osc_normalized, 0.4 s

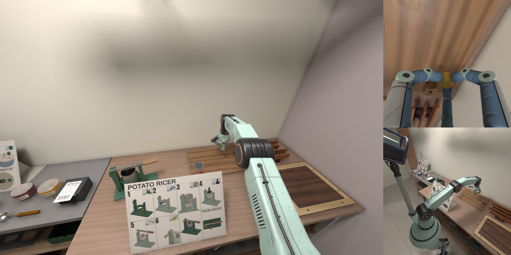R 735 -135 124, 23 -4 -97, 96 -18 23, 16, tips 0 -18 132, 14 8 132, -12 7 132. Base. Camera 57 196 731, 84 -14 -53, -17 -99 0

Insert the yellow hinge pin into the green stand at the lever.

[0.000, 0.000, 0.000, 0.000, 0.000, 0.000, 0.99, 0.000, 0.000, 0.000, 0.000, 0.000, 0.000, 0.000, 0.000, 0.000, -0.005, 0.422, 0.000]
